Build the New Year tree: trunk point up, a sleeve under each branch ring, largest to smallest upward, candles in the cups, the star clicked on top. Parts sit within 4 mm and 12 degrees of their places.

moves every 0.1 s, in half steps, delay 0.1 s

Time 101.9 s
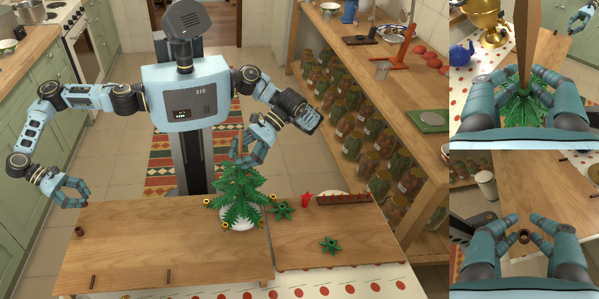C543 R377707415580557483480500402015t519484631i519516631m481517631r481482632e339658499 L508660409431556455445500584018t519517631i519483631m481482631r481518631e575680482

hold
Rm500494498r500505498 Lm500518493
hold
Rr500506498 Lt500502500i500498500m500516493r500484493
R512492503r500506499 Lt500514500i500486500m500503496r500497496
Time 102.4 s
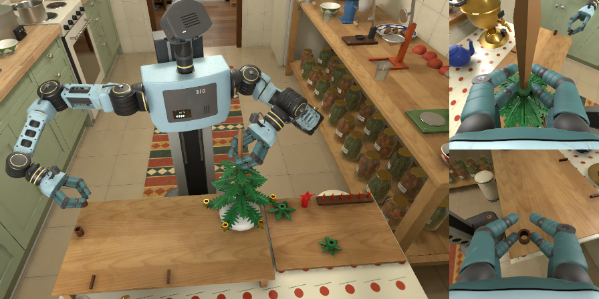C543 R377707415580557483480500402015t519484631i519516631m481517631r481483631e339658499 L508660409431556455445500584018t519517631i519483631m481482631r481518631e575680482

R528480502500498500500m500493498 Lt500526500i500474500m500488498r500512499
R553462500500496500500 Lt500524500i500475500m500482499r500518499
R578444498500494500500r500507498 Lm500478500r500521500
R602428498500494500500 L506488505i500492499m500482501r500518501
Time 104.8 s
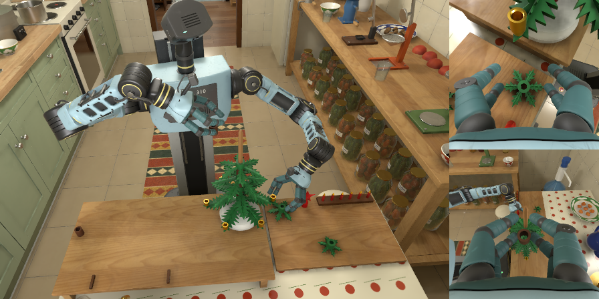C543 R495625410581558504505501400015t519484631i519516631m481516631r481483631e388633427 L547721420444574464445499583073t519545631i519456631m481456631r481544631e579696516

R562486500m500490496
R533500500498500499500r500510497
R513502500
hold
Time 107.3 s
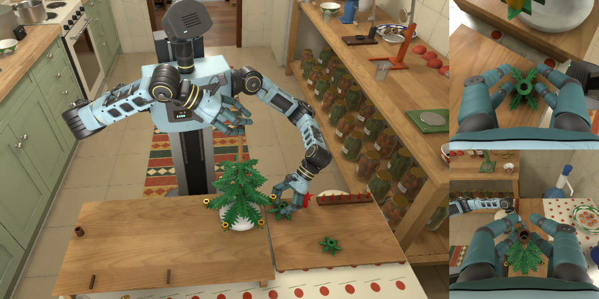C543 R510630410583556505506500400015t519484631i519516631m481517631r481484631e399634424 L546729420444574463445500583032t519523632i519476631m481476631r481524631e577698516

R498596499m500487495 Lt500490497i500514496m500514496r500486496
R497600501 Lt500496500i500505500m500505500r500495500
R497590503 Lt500489497i500514496m500514496r500485496
R497568503 L499494502t500482492i500525487m500528486r500472486
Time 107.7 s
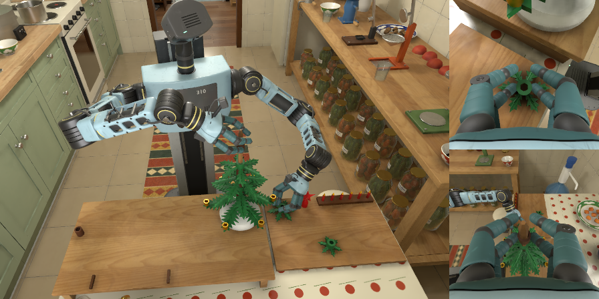C543 R510645410583556505506500400015t519484631i519516631m481517631r481484631e395640423 L546729420444574463445500583017t519517631i519484630m481481631r481519631e577698516

R497546503 L499484502t500477487i500532480m500536478r500464478
R497528501 L499468502t500507503i500491504m500501501r500499501
L498456504t500511505r500500501
L497454503i500486506
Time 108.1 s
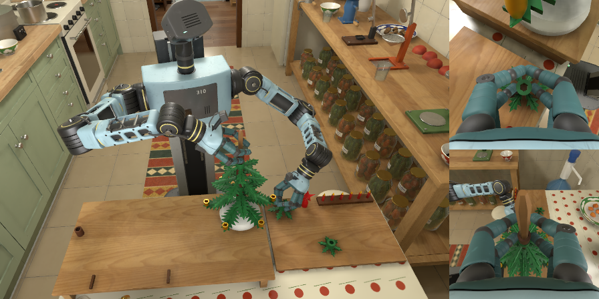C543 R510653410583556505506500400015t519484631i519516631m481517631r481484631e393645423 L546725420444574463445500583006t519513629i519490628m481481631r481519631e578697516

L497460501
L497472501m500503500r500497500
Rr500513496 Li500499500
L499494502m500504499
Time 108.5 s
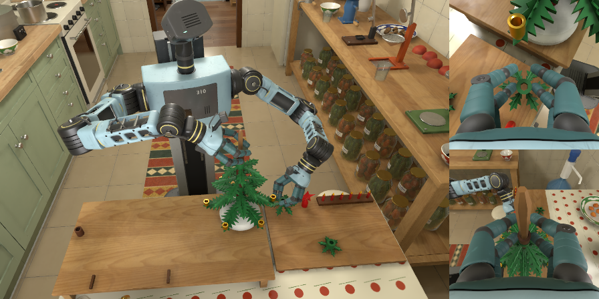C543 R510653410583556505506500400015t519484631i519516631m481517631r481484631e393645423 L546720420444574463445500583019t519517631i519483631m481481632r481519632e579695515

Rm500486495 Lr500496499
hold
Lm500504498r500495498
L497498501m500505498
Lr500495498
Lr500495498
hold
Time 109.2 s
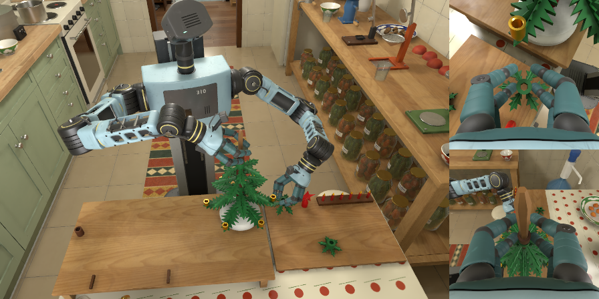C543 R510653410583556505506500400015t519484631i519516631m481516631r481484631e393645423 L546719420444574463445500583019t519517631i519483631m481481632r481519632e579695515

Lm500506498r500494498
hold
Rt500488500i500512500m500498496r500501497 L498492505
Rt500476500i500524500m500513498r500486499 L494478513m500506498
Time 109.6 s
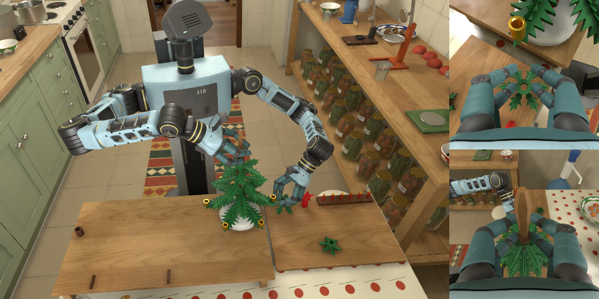C543 R510653410583556505506500400016t519484631i519516631m481516631r481484631e393645423 L546719420444574463445500583019t519517631i519483631m481481631r481519631e579695515

Rt500475500i500525500m500521499r500478499 L490454526r500493498
Rm500524500r500476500 L484426539m500507498
R494490504m500517501r500483500 L479398552
R488476503m500510501 L471372559r500492498
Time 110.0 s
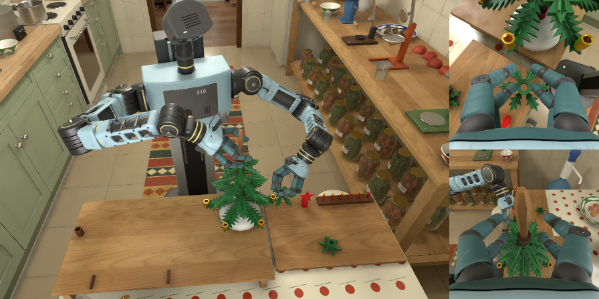C543 R510653410583556505506500400065t519459631i519540631m481536630r481463631e393645423 L545710425444574463444500583019t519518631i519483631m481482631r481519631e581692518

R465470499 L466356559
R434474496e452498513 L463348558
R402490493499500502500e424508522 L461346552m500508497r500492497
R379510491500502504500e406520532 L458344544
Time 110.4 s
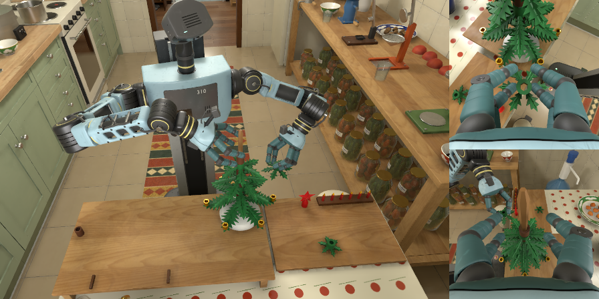C543 R503649409583556504506500400068t519457631i519542631m481542631r481458631e389644424 L539685435445574463444500583019t519518631i519483631m481481631r481518631e585684520

R367532488502504505500e397528543 L457342537e514438431
R362550485501508507500 L457340531r500491497e505442408
R358560484500508509500 L454338523m500509497
R356564483502508510500 L450338513e482416380
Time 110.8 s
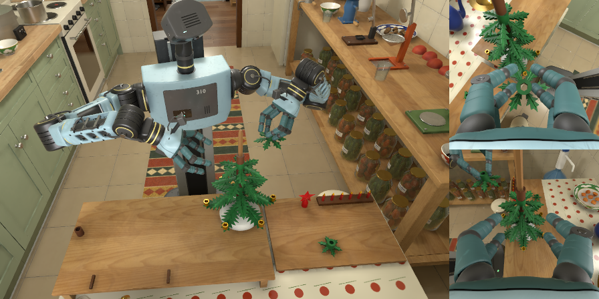C543 R480655407581558501502500400068t519457631i519542631m481543631r481458631e371648431 L532657441445574463444500583019t519518631i519483631m481482631r481518631e588673510

R356566483502508510500 L445342495
R356566483502508510500 L441348471e460378400
R357566485502508510500 L437368441e452374421
R357566485501508512500 L440394411m500510497r500490497e439388426
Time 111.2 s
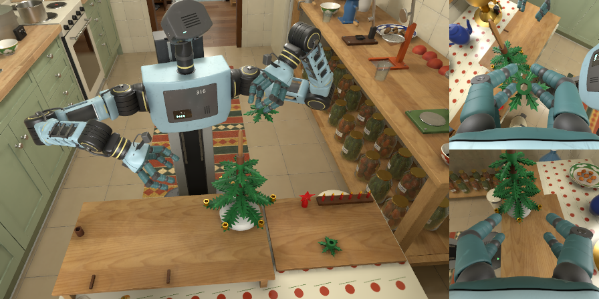C543 R455666403578562498497500400068t519457631i519542631m481543631r481458631e354654445 L522630438444575464445499584019t519518631i519483631m481482631r481518631e583656488

R358566484499508511500 L448428402
R359566482501508512500 L460458409
R359566482502508510500 L471480428
R358566484502508510500 L482492448
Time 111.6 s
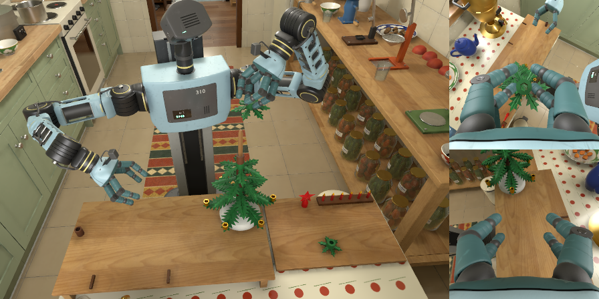C543 R429678399575566494491501400068t519457631i519542631m481543631r481458631e344656462 L514618422444575465445499584019t519518631i519483631m481482631r481518631e573640476

R357566485500508509500 L485502456m500511497r500489497
R357564485499510511500 L480510453
R358566484501510512500 L475518453
R359566482501510512500 L475524462498500499500
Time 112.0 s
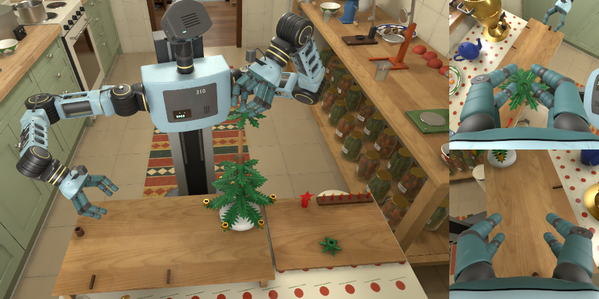C543 R404690396571570490486500401068t519457631i519542631m481543631r481458631e340656473 L510618413444574464445499584019t519518631i519483631m481482631r481518631e568638471

R371566483502508510500 L482522476
R394568487500506509500 L492514490m500512497
R428562489499506506500
R466552493499504506500 Lr500488496
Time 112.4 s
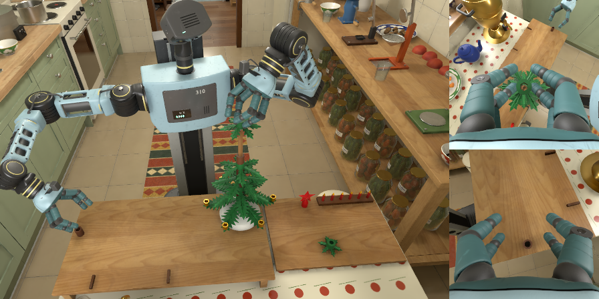C543 R382702392567573488482500402068t519457631i519542631m481543631r481458631e340655476 L507622408444575464445500584019t519518631i519483631m481482632r481518632e565640469

R491536496
R501518498 Lm500512496
R502506501
hold
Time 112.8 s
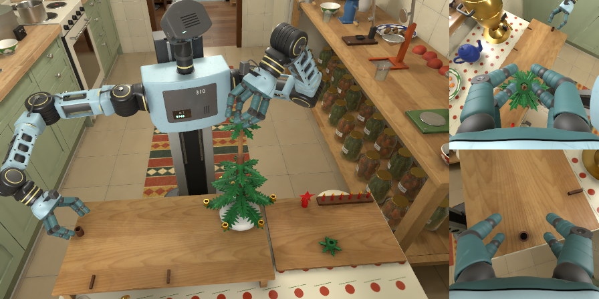C543 R379708391566574487480500402068t519457631i519542631m481543631r481458631e340656475 L507622408444575463445500584019t519518631i519483631m481482632r481518632e565640469

Lm500512495
Lr500487495
hold
Lm500512495
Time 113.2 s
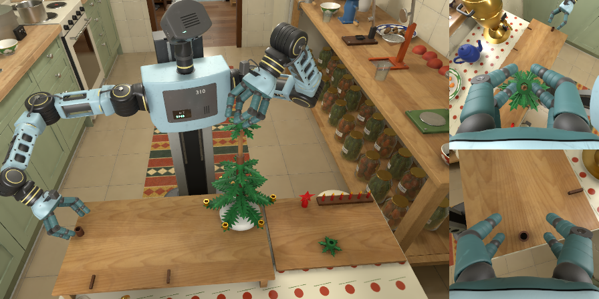C543 R379708391566574487480500402068t519457631i519542631m481543631r481458631e340656475 L507622408444575463445500584019t519518631i519483631m481482631r481518631e565640469

Lr500487495
Lm500513495
hold
Lr500487495
hold
Lm500514495
R505498502 L505500504
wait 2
Lr500486495
hold
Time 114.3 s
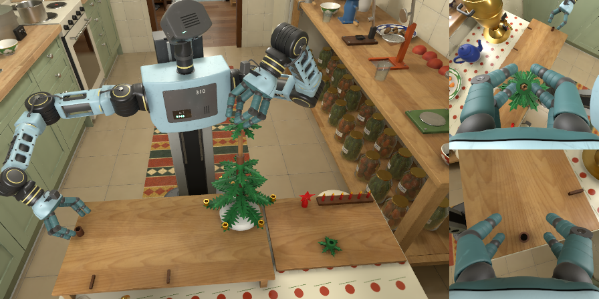C543 R380708391566574487480500402068t519457631i519542631m481543631r481458631e340656475 L507622408444575463445500584019t519518631i519483631m481482631r481518631e566640469

Lm500515495
R501500503t500504500i500495500m500495500r500506501
R501518503t500511500i500488500m500488500r500513501 L500510504499500502500
R501538503t500511500i500488500m500488500 L499524506497498503500
R501544503t500512500i500488500m500488500r500512500 L500536504
R502534501t500512500i500488500m500488500r500512500 L500544504m500515494
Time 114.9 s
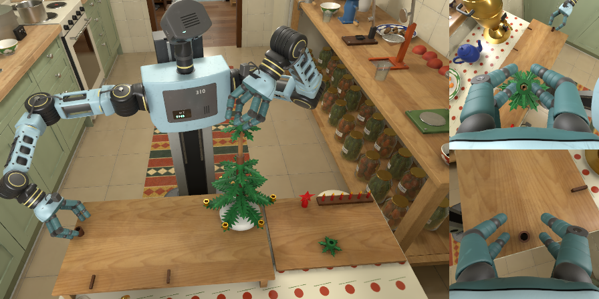C543 R380714391566574487480500402046t519469631i519531631m481531631r481469632e340656474 L507626409444573462444501583019t519518631i519483631m481482631r481518631e568643470

R501520503t500512500i500488500m500488500r500513500 L501560503
R501508503t500512500i500488500m500488500r500512500 L503576503
Rt500508498i500489497m500489497r500512497 L504582502m500516494
Rt500504500i500496500m500497500r500504500 L504580502r500485494e525544522
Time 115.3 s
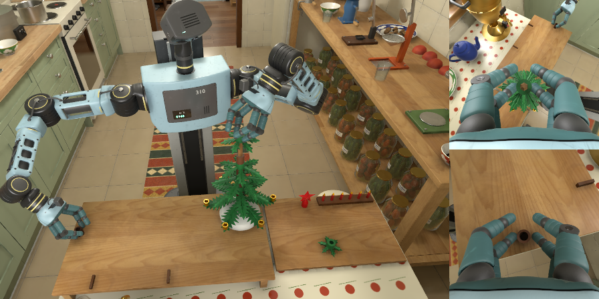C543 R380716391566574487480500402022t519481631i519519631m481520631r481481632e340657473 L507636409444573461444501583019t519518631i519483631m481482631r481518631e571649471

Rt500508497i500489496m500489496r500513495 L503564503
R501496503t500516493i500477489m500475488r500526487 L500544504
R501482503t500519490i500472484m500469483r500532482 L500524504
R501466503t500494503i500508504m500498501r500499501
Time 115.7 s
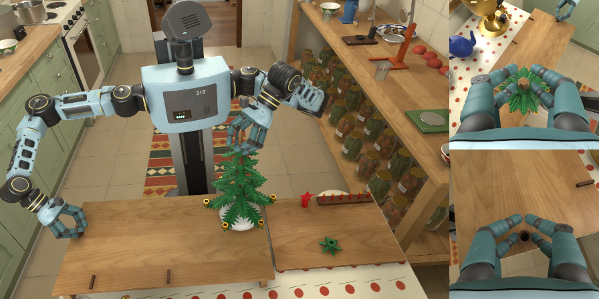C543 R380716391566574487480500402000t519493627i519505626m481517630r481485630e340657473 L507647409444573462444501583019t519518631i519483631m481482631r481518631e575656475

R501454503i500512506r500499501
R501454503t500491504i500512505
R502466501
R502482501t500499500m500497500
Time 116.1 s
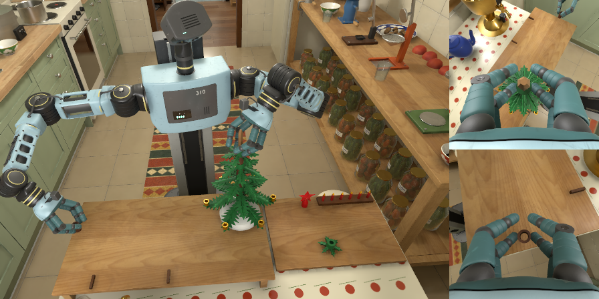C543 R380709392565574487480500402014t519485631i519514631m481518632r481482632e340656475 L507648409444573462444501583019t519518631i519483631m481482631r481518631e575657475

Rr500502499 Lm500517494r500484494
hold
R501498503m500496499r500503499
hold
